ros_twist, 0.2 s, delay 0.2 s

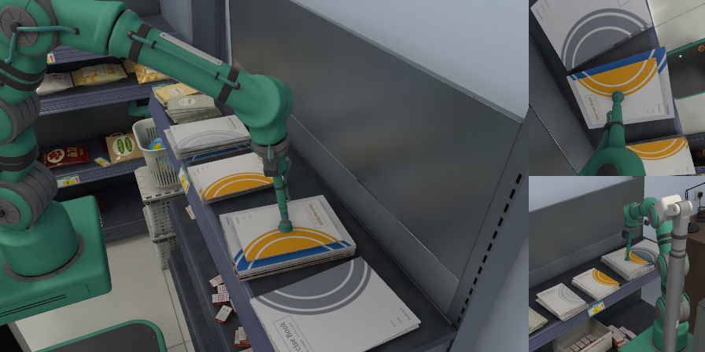R 567 -238 35, 16 -3 -99, -96 22 -16, 0. Camera 264 -847 661, 31 75 -58, 92 -38 -1

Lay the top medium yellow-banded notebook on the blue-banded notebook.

twist: {linear: {x: -0.006, y: 0.004, z: 0.126}, angular: {x: -0.27, y: -0.42, z: 0.00}}
gripper: {position: 0.040}
